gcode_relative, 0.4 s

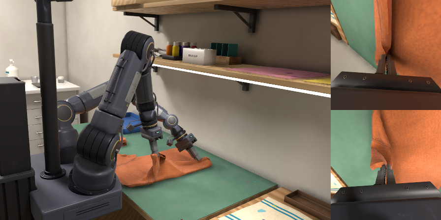R 383 -61 119, 15 -15 -98, 10 99 -13, 3. L 644 -51 34, 34 -59 -74, 0 78 -62, 3. Base. Camera -308 -1040 615, 58 78 -24, 80 -59 4

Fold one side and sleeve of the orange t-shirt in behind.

T1 G91 G1 X-0.2 Y9.2 Z-5.4 A-0.7 B-0.4 C-1.8 S1.8
T2 G91 G1 X0.4 Y4.1 Z-7.7 A-1.2 B0.2 C0.1 S5.1
